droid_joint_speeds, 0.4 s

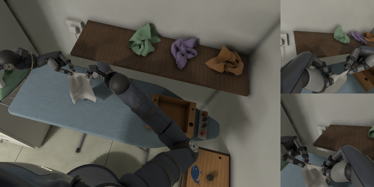R joints 49 37 -57 114 49 -53 75, 515 11 1150, -10 70 -71, 99 13 0, 0, tips 15 42 125, 23 49 125, 5 48 127, -10 43 56, -22 42 51. L joints 65 60 -80 113 79 -24 60, 517 92 1152, -12 -78 -62, -99 15 0, 0, tips 15 -34 125, 23 -48 125, 7 -47 125, -10 -43 56, -22 -42 51. Torso joints 868. Base. Camera 120 -253 1833, 47 5 -88, 22 -97 7

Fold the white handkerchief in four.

[0.03, -0.03, -0.05, -0.15, -0.05, 0.13, -0.03, 1.00, 0.000, 0.000, 0.000, 0.000, 0.000, 0.000, 0.000, 0.000, 0.000, 0.000, 0.000, 0.000, 0.000, 0.000, 0.000, -0.37, -0.16, 0.34, -0.42, 1.35, 0.04, -1.39, 1.00, 0.000, 0.000, 0.000, -0.001, 0.003, -0.002, 0.000, 0.000, 0.000, 0.000, 0.000, 0.000, 0.000, 0.000, 0.000, -0.001, 0.000, 0.000, 0.000]
